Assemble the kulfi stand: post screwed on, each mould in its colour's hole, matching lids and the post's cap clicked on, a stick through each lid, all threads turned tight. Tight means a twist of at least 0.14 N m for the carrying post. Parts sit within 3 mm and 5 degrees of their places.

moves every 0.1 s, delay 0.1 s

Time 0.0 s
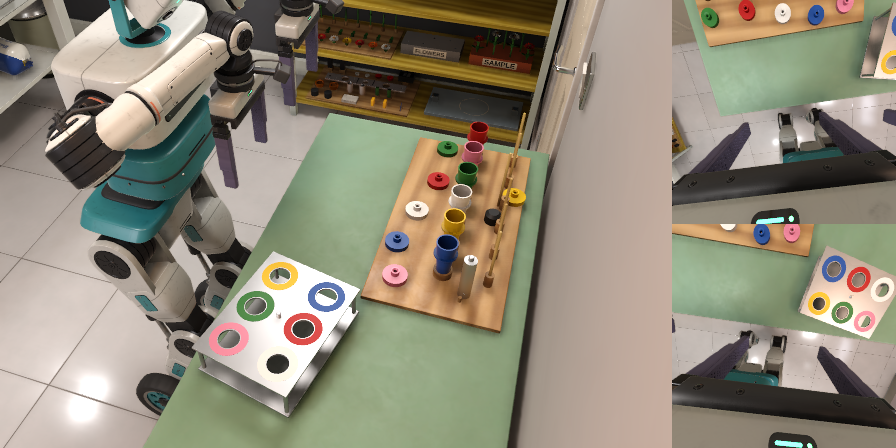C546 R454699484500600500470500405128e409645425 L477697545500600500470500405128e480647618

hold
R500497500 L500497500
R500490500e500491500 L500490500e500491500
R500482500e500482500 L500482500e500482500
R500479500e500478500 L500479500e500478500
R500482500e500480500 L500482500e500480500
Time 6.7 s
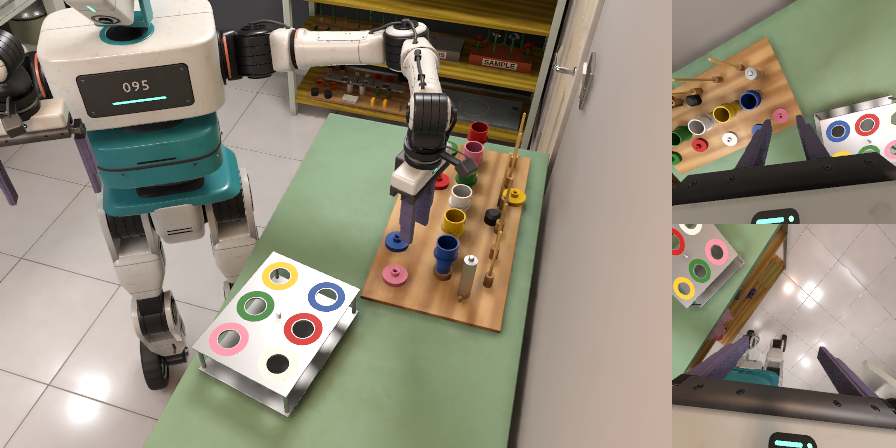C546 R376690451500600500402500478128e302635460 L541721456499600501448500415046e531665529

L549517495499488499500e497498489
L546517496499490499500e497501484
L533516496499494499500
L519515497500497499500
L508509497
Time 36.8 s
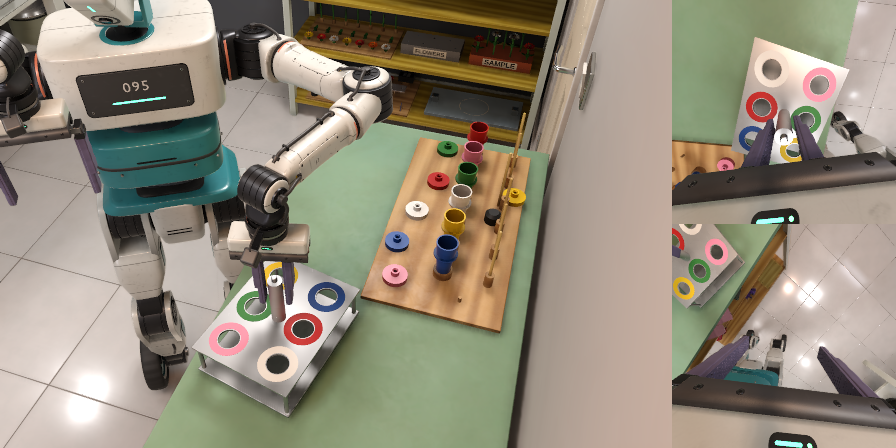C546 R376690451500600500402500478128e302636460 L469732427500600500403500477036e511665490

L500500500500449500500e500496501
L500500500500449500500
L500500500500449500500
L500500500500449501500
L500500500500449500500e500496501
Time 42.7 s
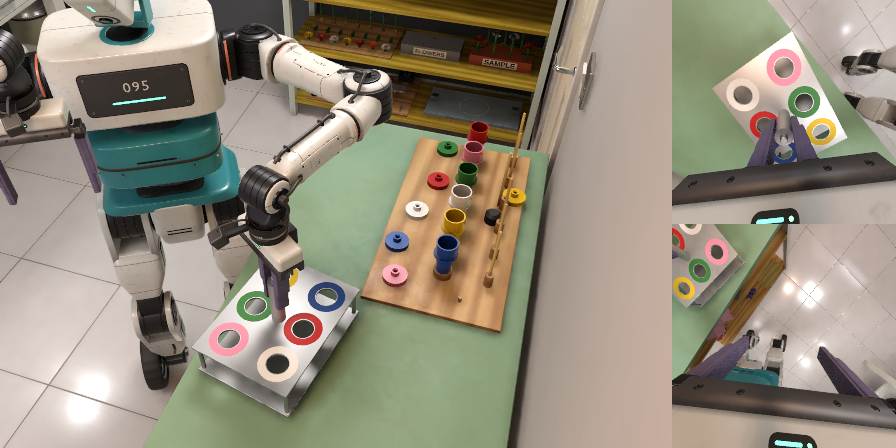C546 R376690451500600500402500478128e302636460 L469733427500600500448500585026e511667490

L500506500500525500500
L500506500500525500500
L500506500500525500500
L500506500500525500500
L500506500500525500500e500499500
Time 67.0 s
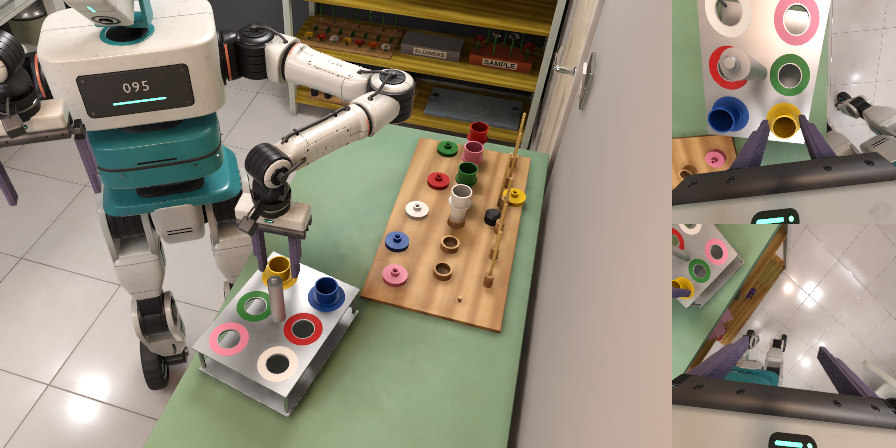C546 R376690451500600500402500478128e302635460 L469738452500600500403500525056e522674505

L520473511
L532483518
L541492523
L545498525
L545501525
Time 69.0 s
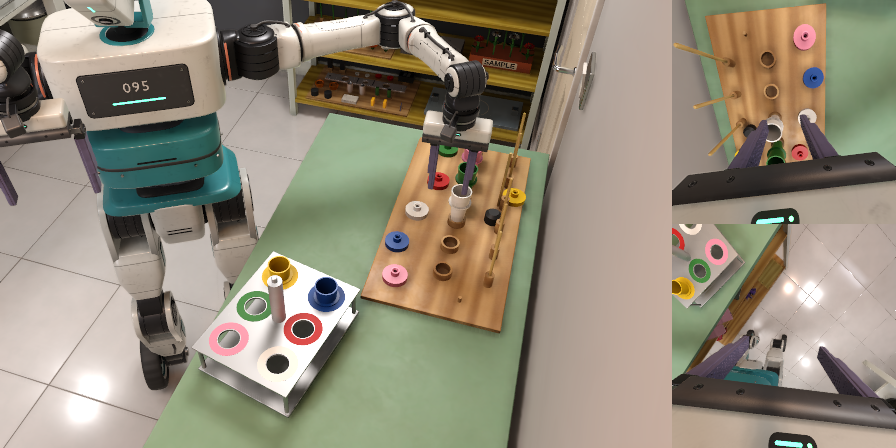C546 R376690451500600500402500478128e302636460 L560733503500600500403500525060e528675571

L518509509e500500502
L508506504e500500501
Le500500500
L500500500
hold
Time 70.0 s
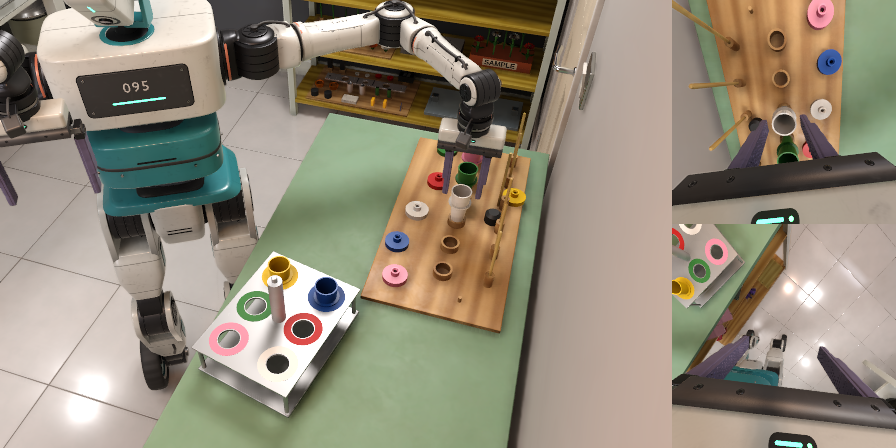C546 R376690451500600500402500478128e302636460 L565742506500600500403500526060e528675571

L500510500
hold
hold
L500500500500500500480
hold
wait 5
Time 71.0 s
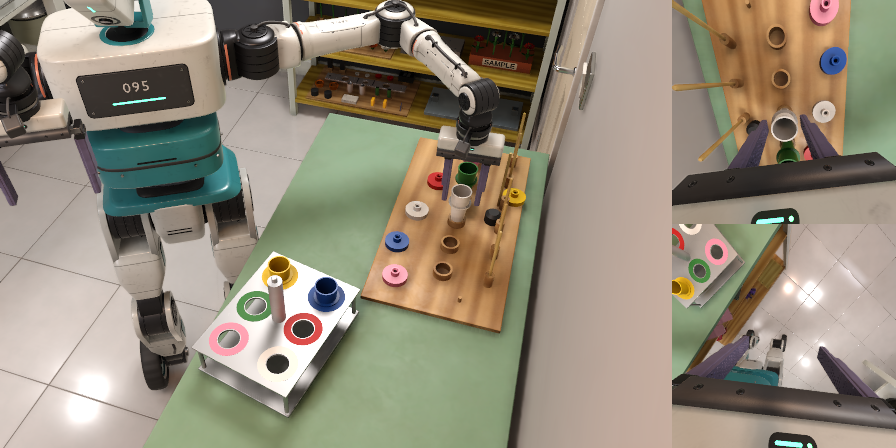C546 R376690451500600500402500478128e302636460 L565745506500600500403500526045e528675571

hold
hold
hold
L500484500
L499466499
L494455493
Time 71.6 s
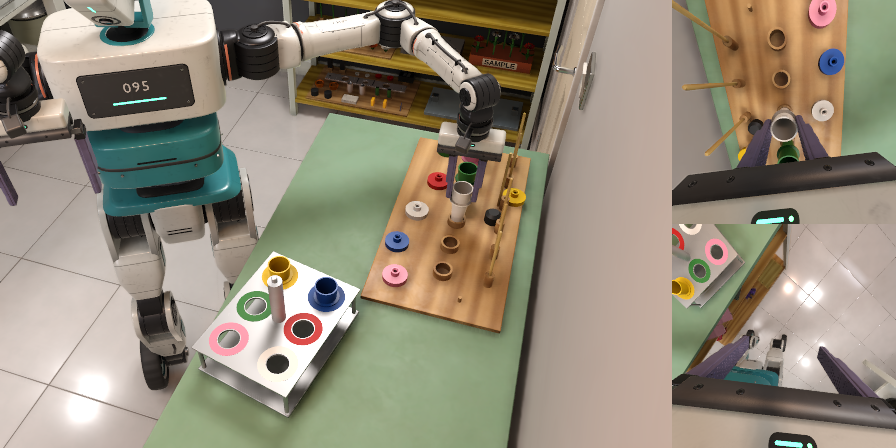C546 R376690451500600500402500478128e302636460 L565738505500600500403501526043e528675571

L488454484
L481463473
L474474464
L470485457
L468493455
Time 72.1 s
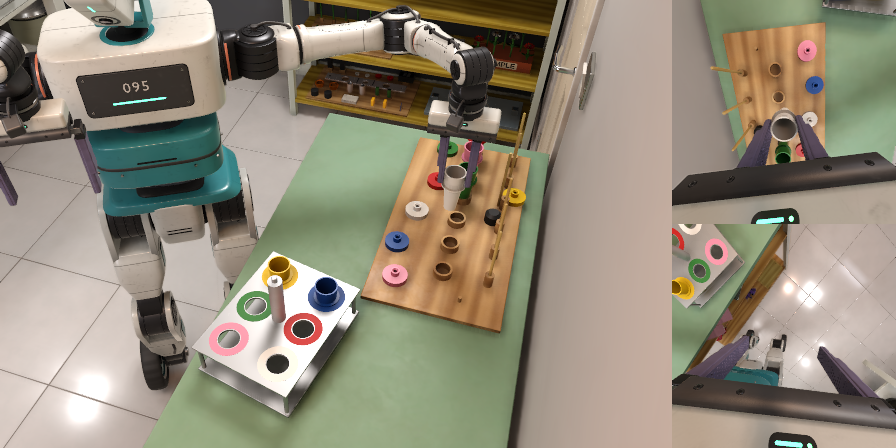C546 R376690451500600500402500478128e302636460 L553720490501600500403501526043e531674558

L468499455
L468501455e502495464
Re499497500 L467501455e500493463
L467501456499501501500
L467501457
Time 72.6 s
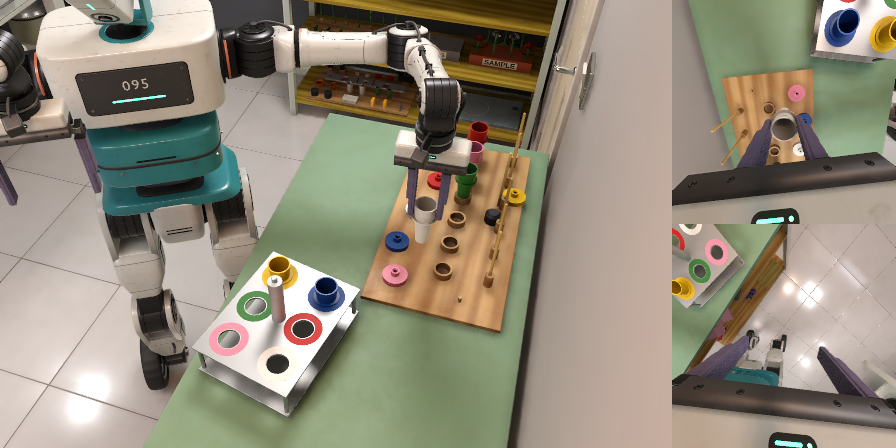C546 R376690451500600500402500478128e302635460 L534720462500600500404500526043e533672537

L465501457
L464501458
L463501459e488495461
L462501461500501500500
L461501462
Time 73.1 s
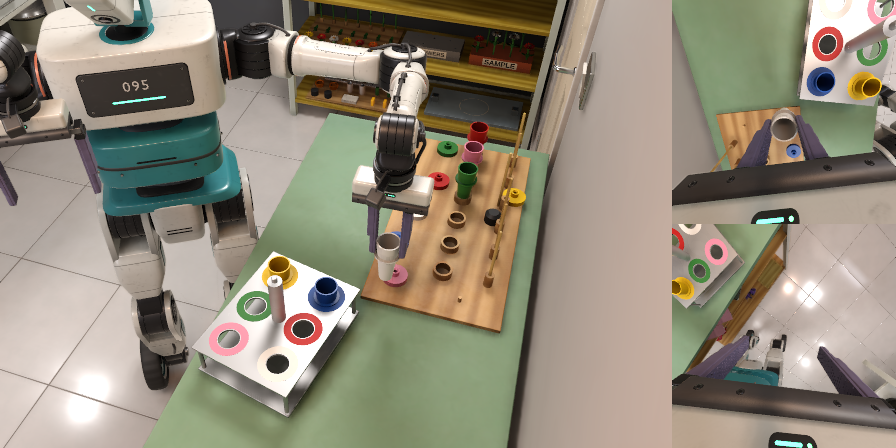C546 R376690451500600500402500478128e302635461 L516721442500600501404500527043e527670514

L459501463
L459501463
L459501464
L458501465499501500500e471496464
L458501465e468494466
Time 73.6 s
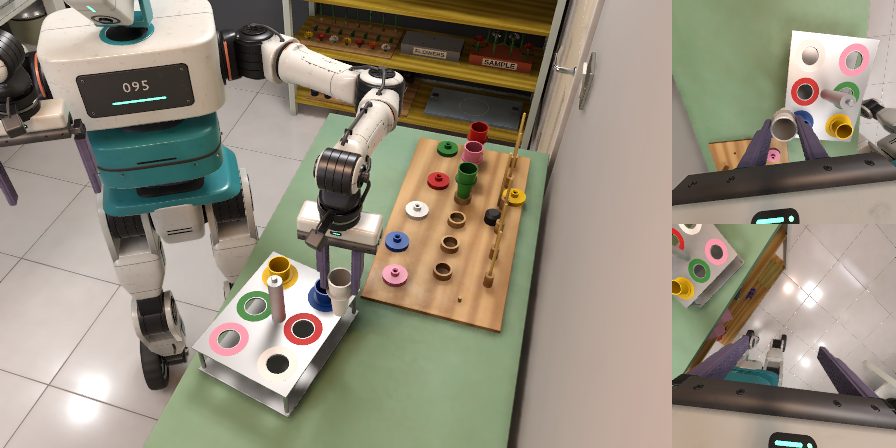C546 R376690451500600500402500478128e302635461 L494722422500600501404500528043e513669492

L458501464
L458502464
L460504467
L471507475
L483509485
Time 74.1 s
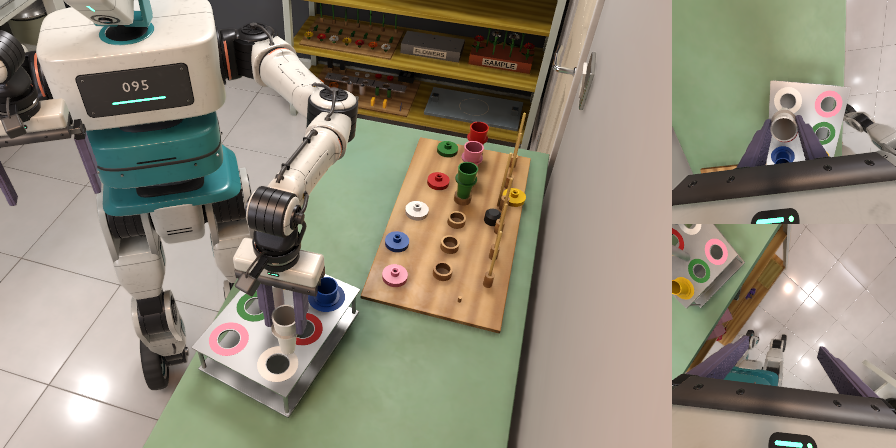C546 R375690451500600500402500478128e302635460 L472724403500600501404500528043e491668475

L493506493
hold
hold
hold
hold
L500515500
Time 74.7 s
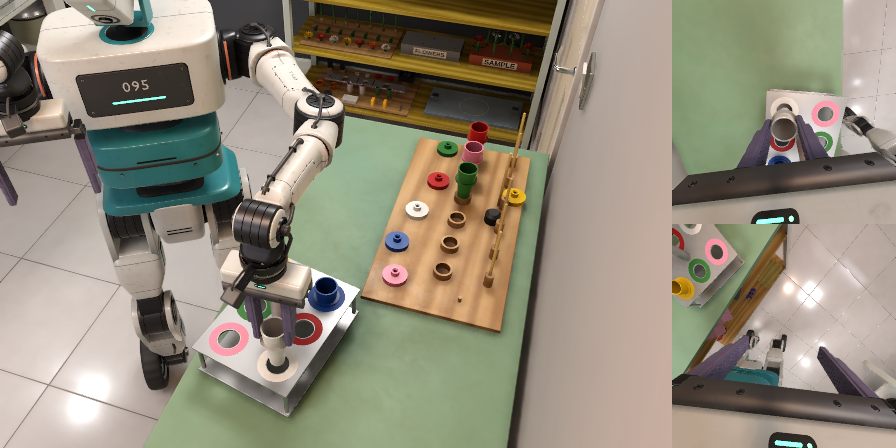C546 R376690451500600500402500478128e302635460 L471725402500600500404500528043e489669474

L499531500
L500539500
L500537500e504514502
L500527500e502509501
L500515500499500500512
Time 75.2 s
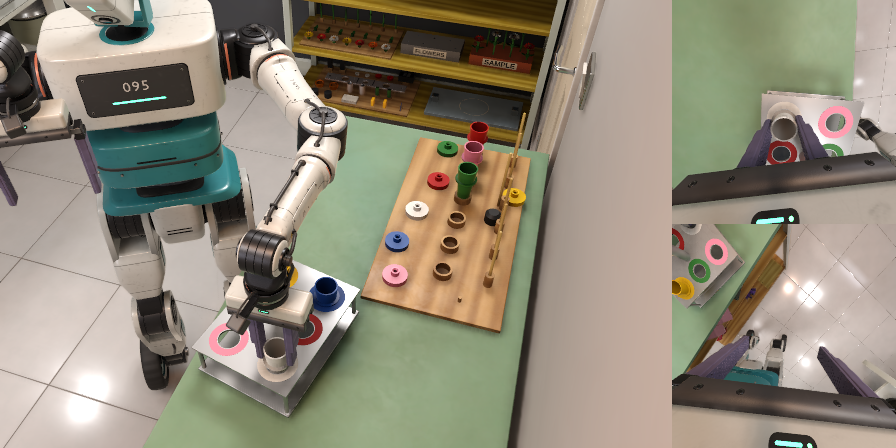C546 R376690451500600500402500478128e302635461 L471743402500600500404500528043e490677474

L500507500
hold
hold
hold
hold
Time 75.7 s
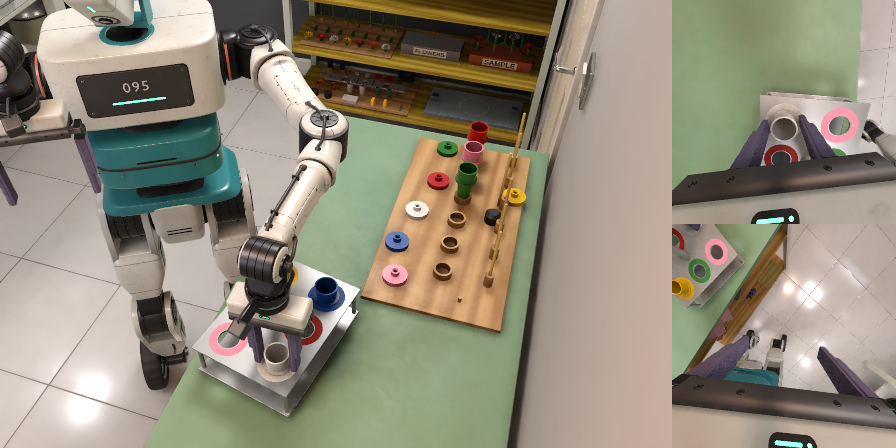C546 R376690451500600500402500478128e302635461 L471744402500600500404500528055e491678475

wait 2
L500487500
L501474501500500500504
L507474508
L516481516501499500500
L528490525501497500500
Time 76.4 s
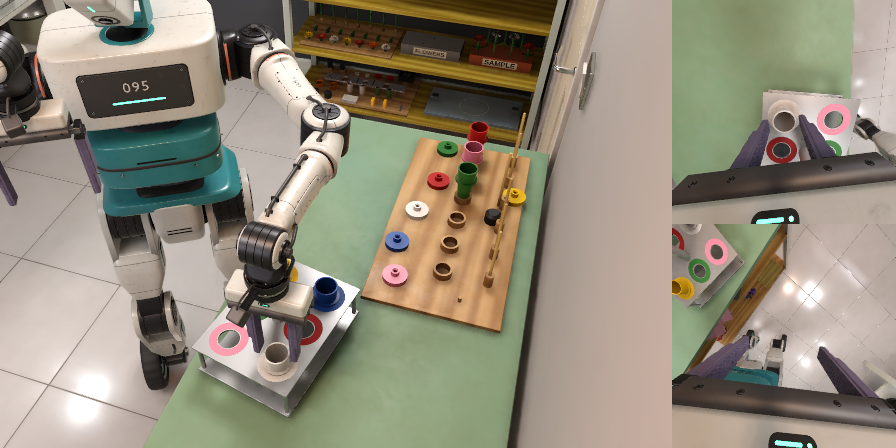C546 R375690451500600500402500478128e302635461 L473735404500600500404500528055e496674477

L535495533500496500500
L538499537500495500500
L538500537501495500500e537501536
L538500537501495500500e532499535
L537500537501495500500e529500537
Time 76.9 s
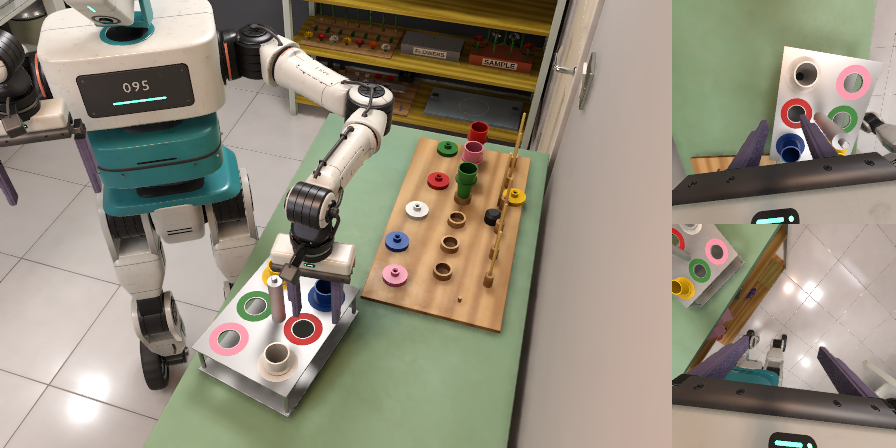C546 R376690451500600500402500478128e302635461 L494733425501600499402501519059e517674496

L537500537501495501500e526500539
L538499536501495501500
L538500537501495500500
L537500537501495500500
L536500538500495500500
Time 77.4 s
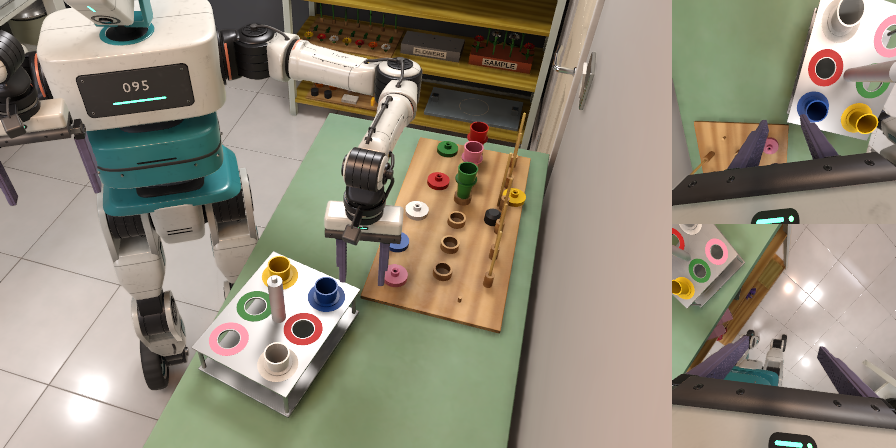C546 R376690451500600500402500478128e302635461 L512733443500600500401500510059e529675519

L535500539500496500500
L534499540501496500500
L534499540501495500500
L533500541500495500500
L532500542500495500500
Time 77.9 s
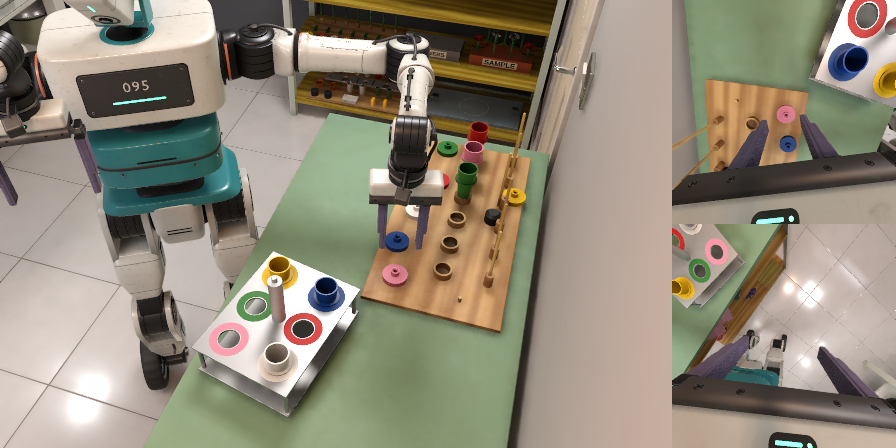C546 R376690451500600500402500478128e302635461 L533733468500600499400500500059e533675543

L530500542501495500500
L529500543501495500500
L529499543501495499500
L530499544500495499500
L529500544500495500500
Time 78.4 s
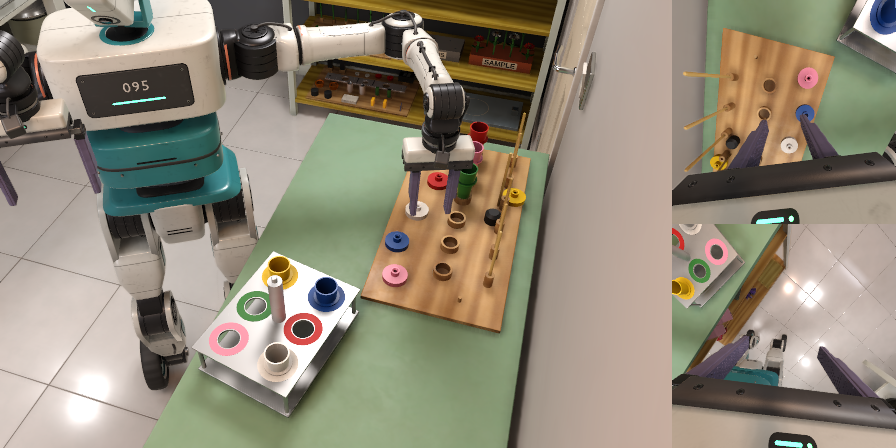C546 R376690451500600500402500478128e302635461 L547732489500600500400500492059e530674564

L529500544501495500500e491501530
L529500544501495500500e491503527
L529500544500495500500e490502525
L529501543500495500500e490500522
L527502541501495499500e492500517
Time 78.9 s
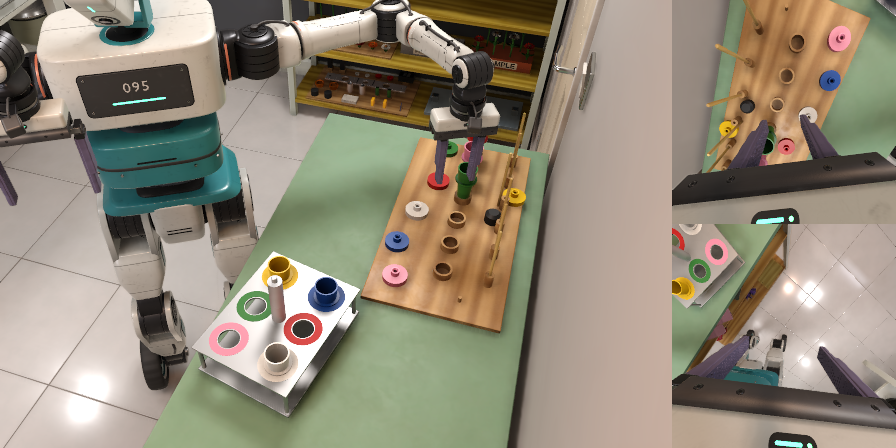C546 R376690451500600500402500478128e302635461 L563732514500600499402500482059e524674579

L520506530
L512509518500499500500
L505506508
hold
hold
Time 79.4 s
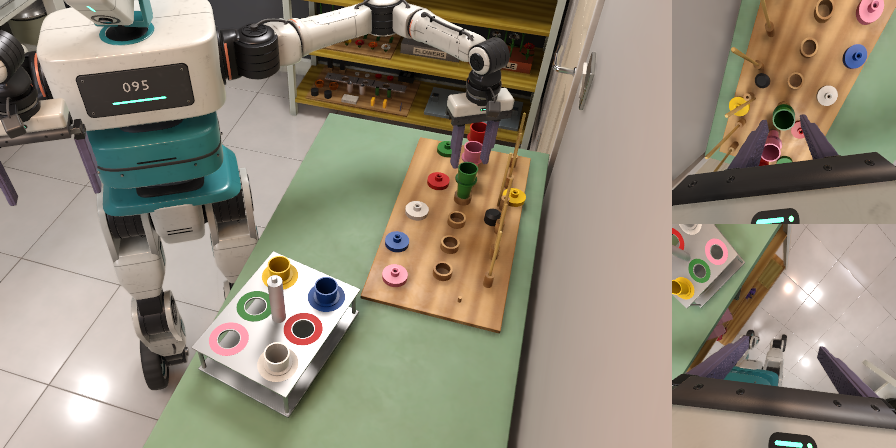C546 R376690451500600500402500478128e302635461 L571735525500600500402500479059e522675583

L500500499
hold
hold
hold
L500511499
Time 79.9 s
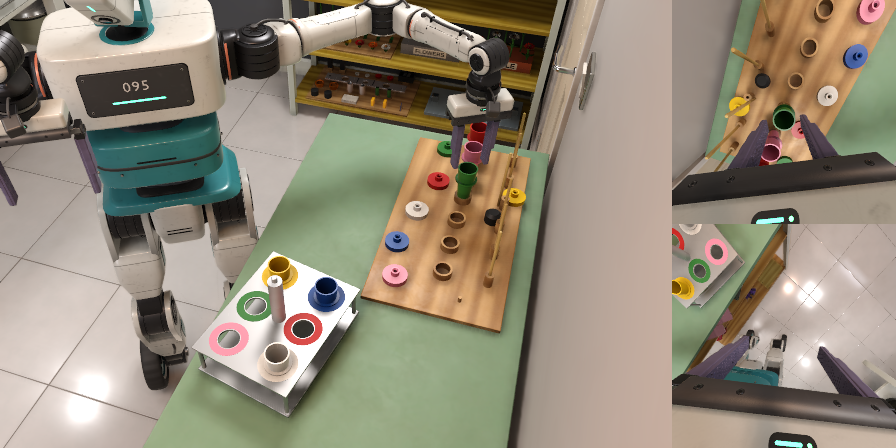C546 R376690451500600500402500478128e302635461 L571735525500600500402500479059e522674583

L500522499
L501523499
L501518499
L500510500
hold
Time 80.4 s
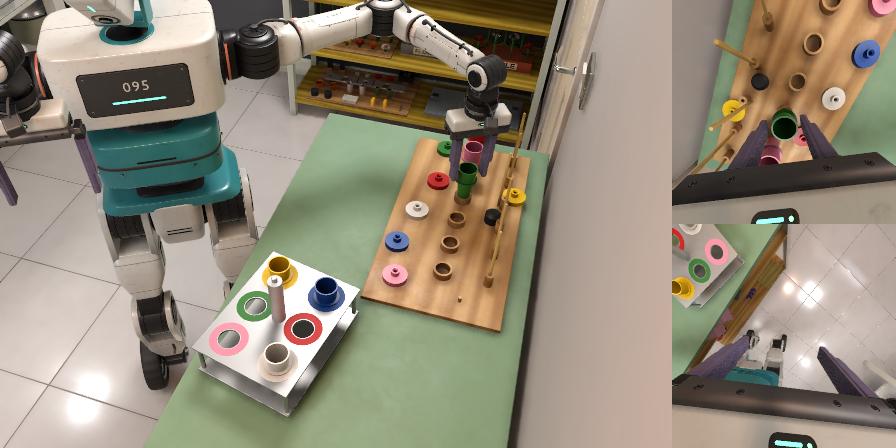C546 R376690451500600500402500478128e302635461 L571745525500600500402500479059e523674582

hold
L500500500500500500480
hold
hold
hold
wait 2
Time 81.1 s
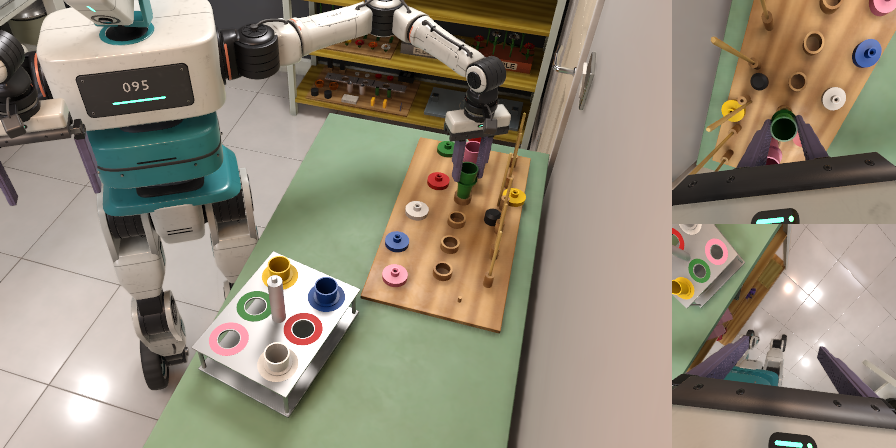C546 R376690451500600500402500478128e302635461 L571745525500600500402500479043e523674582

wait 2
L500484500
L499467499
L493456495
L486454489e503502495
L476461481
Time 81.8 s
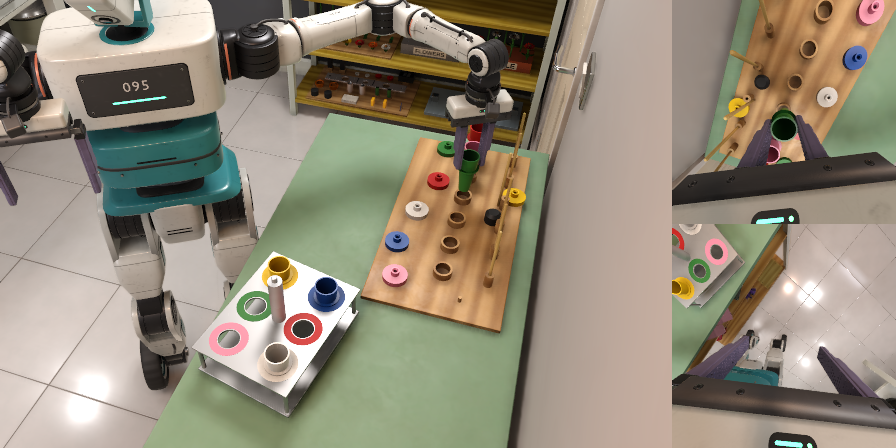C546 R376690451500600500402500478128e302635461 L568728522500600499402500479043e523674582

L467471473
L461481469
L458489467
L457495467
L457498467
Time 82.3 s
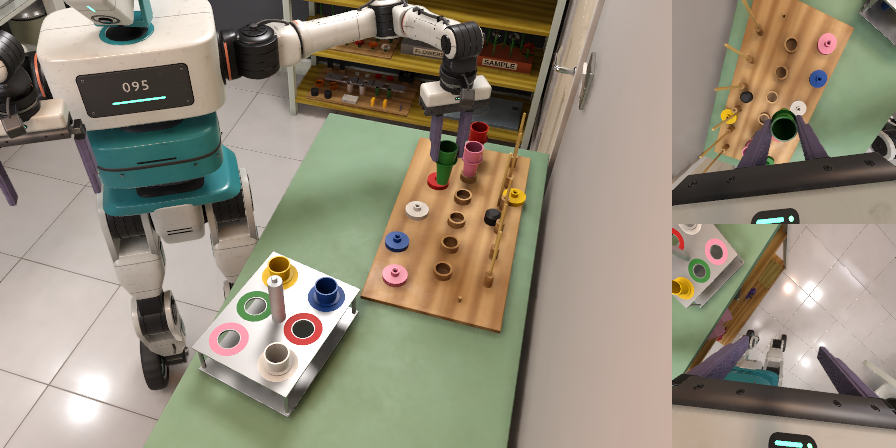C546 R376690451500600500402500478128e302635460 L547718506501600500402501479043e527674574

L457499466
L457498466
L457498466500499501500
L458498466
L458498466
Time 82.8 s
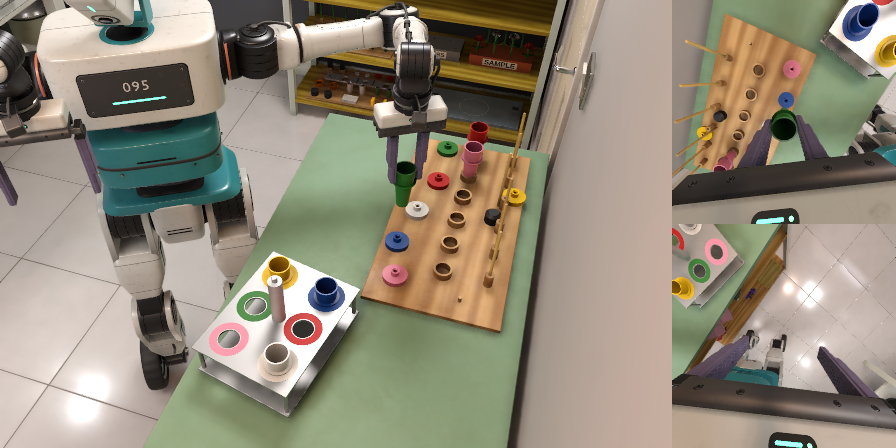C546 R376690451500600500402500478128e302635461 L524717487500600501402500478043e532673557

L457498467
L457498467e501498457
L458498466e498495455
L458498466499500500500
L458498466
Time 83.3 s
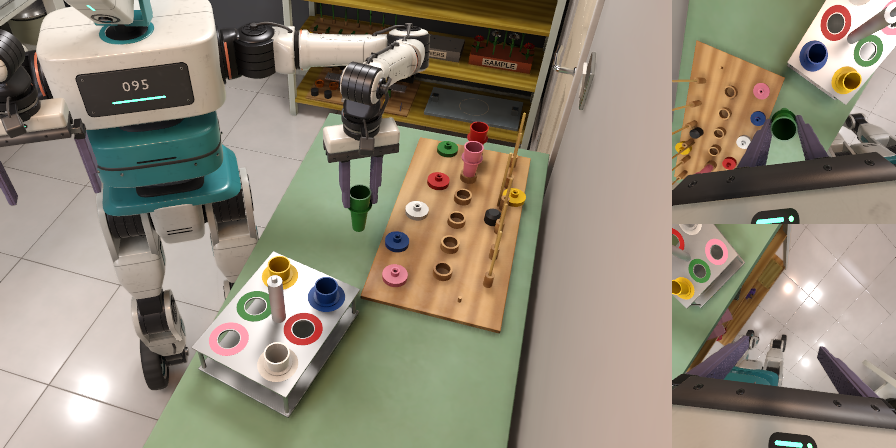C546 R376690451500600500402500478128e302635460 L503716470500600501402500478043e532672532

L457498466
L457498466
L457498467e481491455
L458498467e477485457
L458500467e475487460
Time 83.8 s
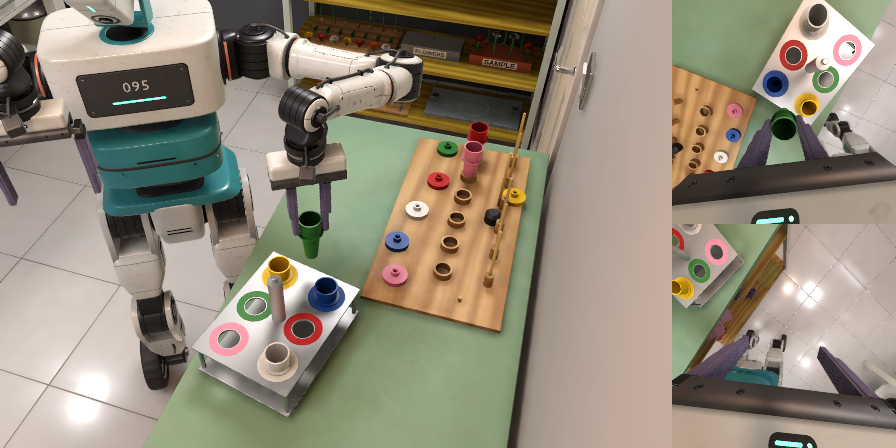C546 R376690451500600500402500478128e302635461 L478715450501600501402501478043e523668506

L458503467
L461511468
L466520472
L478523483
L490521492
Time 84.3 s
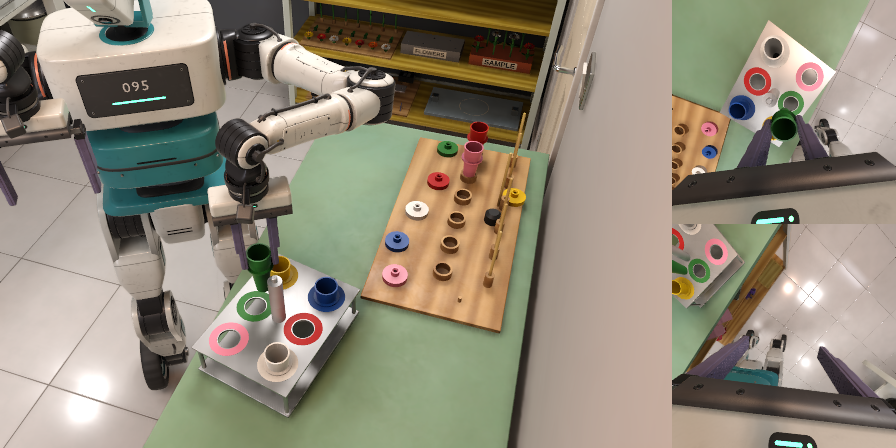C546 R376690451500600500402500478128e302635461 L459721435501600501402501478043e509669488

L498512498
L500504500
hold
hold
hold
L500514500
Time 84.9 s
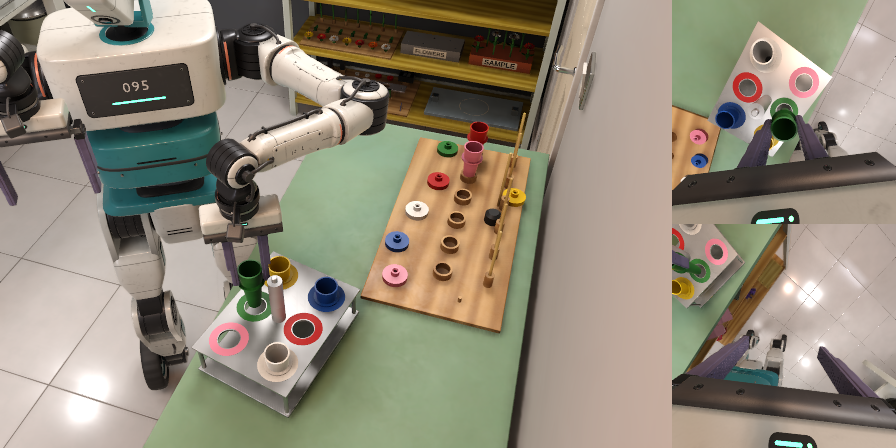C546 R376690451500600500402500478128e302635461 L458725434500600500402500478043e509670488

L500529500500499500500
L500538500
L500537500500500500500
L500527500e501508501
L500516500500500500512e501503501
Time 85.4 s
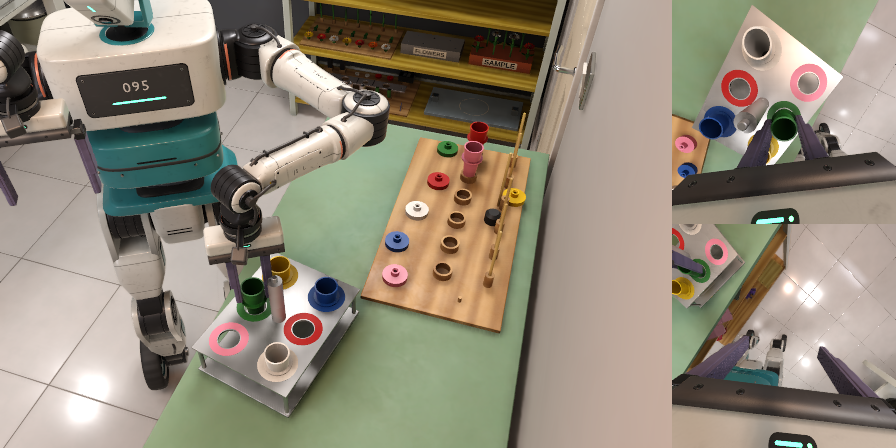C546 R376690451500600500402500478128e302635461 L458742434500600500403500477043e509678488

L500507500
hold
hold
hold
hold
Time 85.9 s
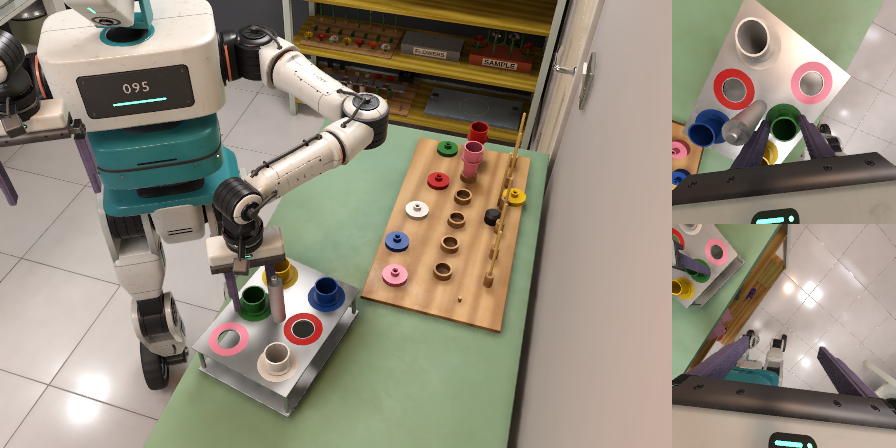C546 R376690451500600500402500478128e302636461 L458744434500600500403500477055e510678488

L500484500
L502470501500500500505
L510468509
L519474518
L529483527
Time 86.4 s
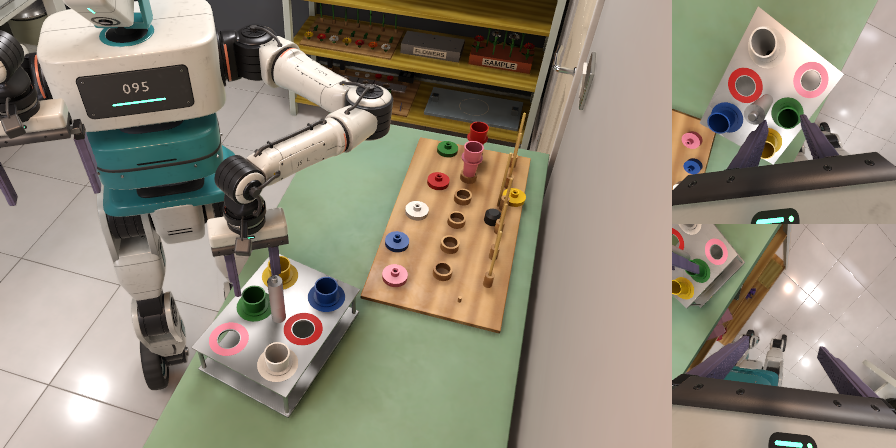C546 R376690451500600500402500478128e302636461 L464731439500600500403500477060e513674492

L536492533
L540498536
L540501536501499500500e527499547
L539501536
L539501536
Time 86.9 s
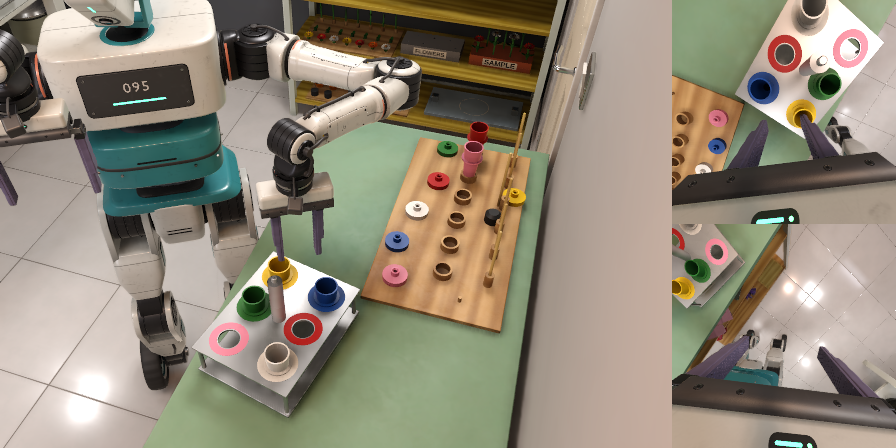C546 R376690451500600500402500478128e302635461 L485730459500600500403500477060e528673516

L539501536
L539501536
L540501536501499500500
L540501536
L539501535
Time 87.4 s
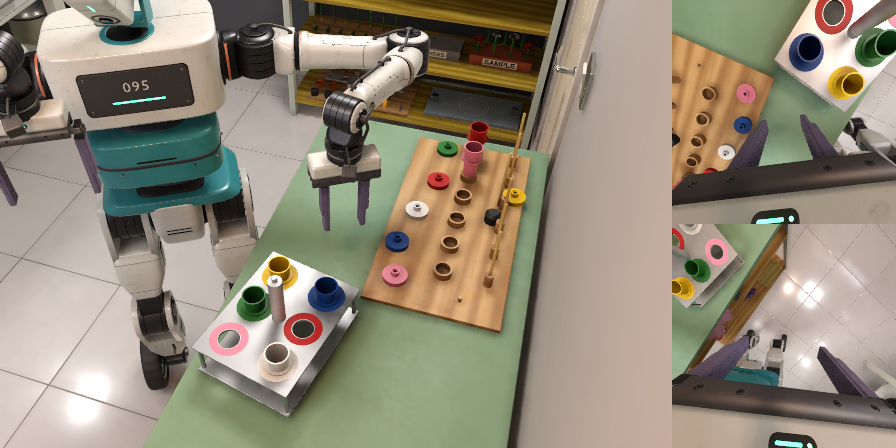C546 R376690451500600500402500478128e302635461 L504731477499600500403499476060e533674546

L539501535500499499500
L539501536
L539501536
L540501535e489501539
L540501535e487503535
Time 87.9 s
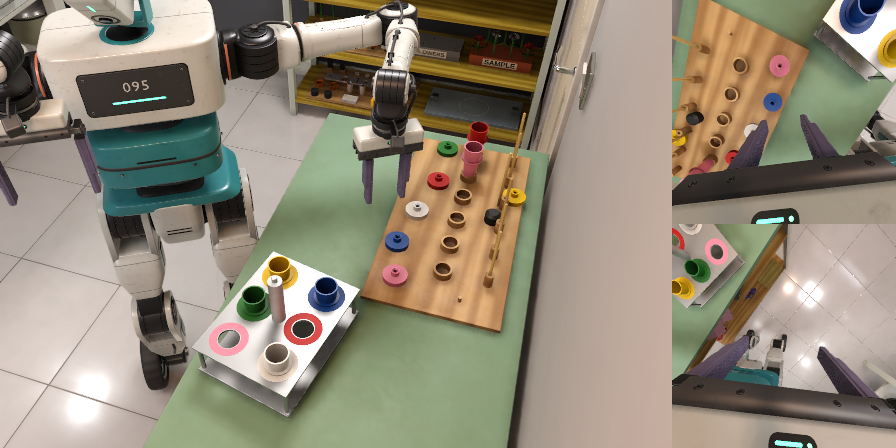C546 R376690451500600500402500478128e302635461 L526731497500600499403500475060e528674571

L540501536501499500500e487502531
L539501536e487501527
L539501536e487500524
L539501536e488500520
L540501536e489500518
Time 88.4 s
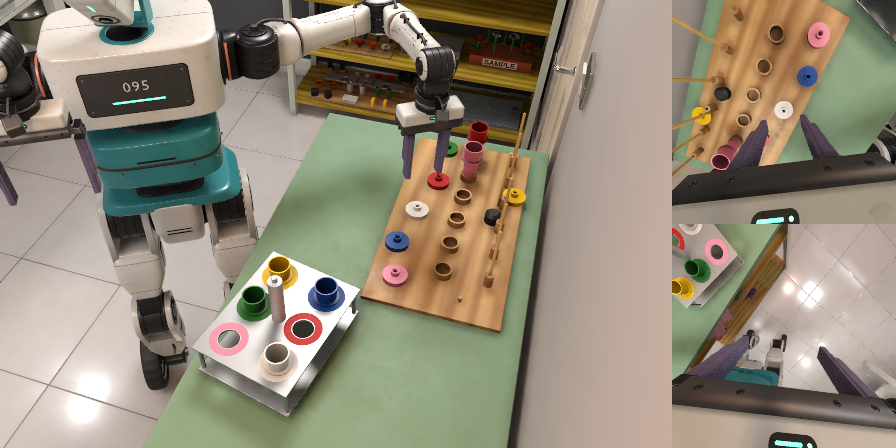C546 R376690451500600500402500478128e302635461 L549732519499600500403499474060e520675586

L540501535500499499500e491500513
L539501535e494500509
L539501536e496500506
L539502535e498500503
L537503533501499499500
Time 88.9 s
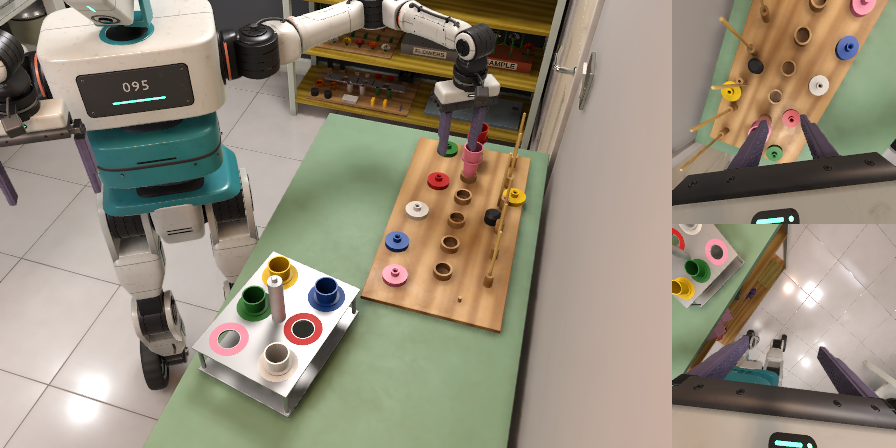C546 R376690451500600500402500478128e302635461 L568732537499600499404499473060e517675591

L527507524
L517509514
L508506506
hold
hold
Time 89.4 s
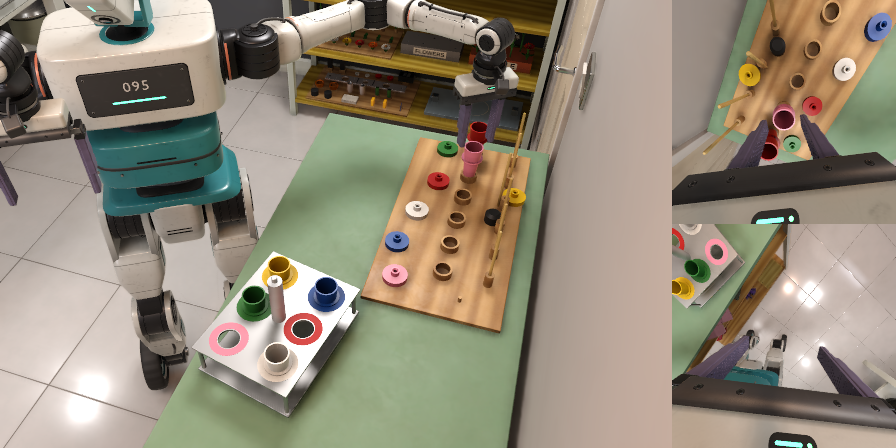C546 R376690451500600500402500478128e302635461 L577735544500600500404500473060e518675590

L500500500
hold
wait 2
L500512499
L500522499
L501523499
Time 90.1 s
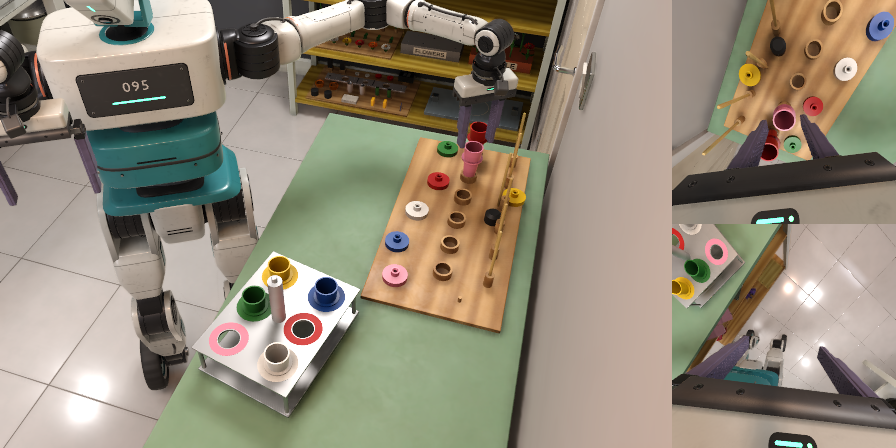C546 R376690451500600500402500478128e302635461 L577740544500600500404500472060e517675590

L500518500
L500510500
L500503500
hold
L500500500500500500479
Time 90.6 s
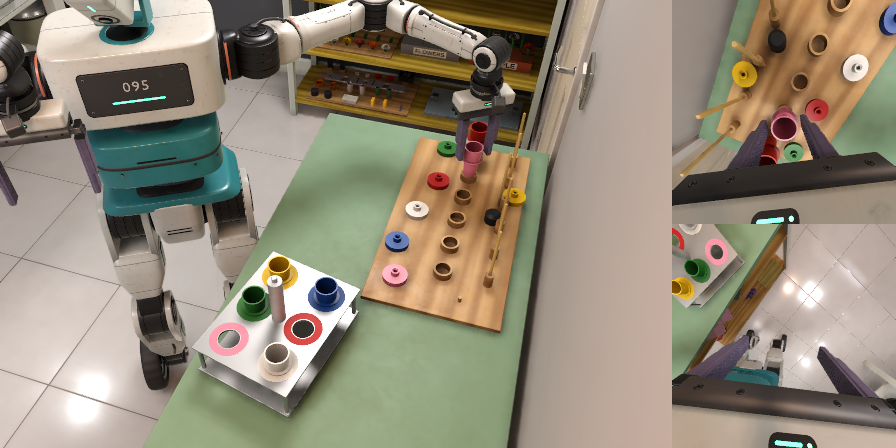C546 R376690451500600500402500478128e302635461 L577745544500600500404500472060e518675590

hold
hold
hold
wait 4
L500483499
L499466498
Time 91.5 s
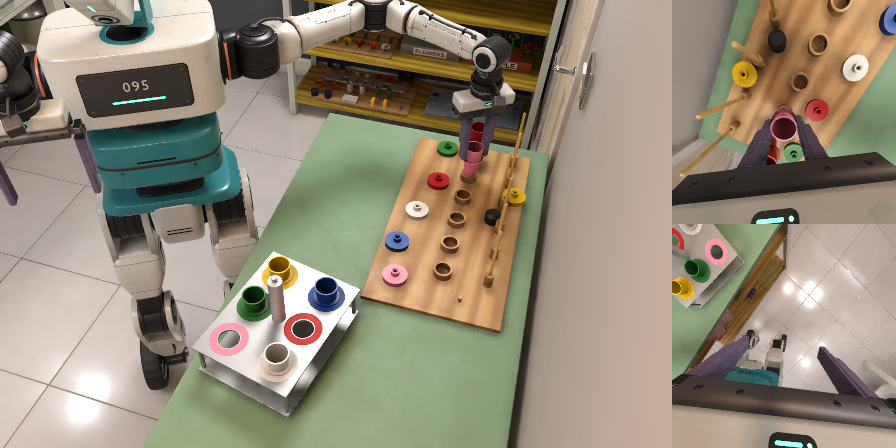C546 R376690451500600500402500478128e302635461 L577744544500600500404500472043e518675590

L493456494e501497498
L485454488
L476461480e500489499
L467471472e498480501
L461482466e499481499
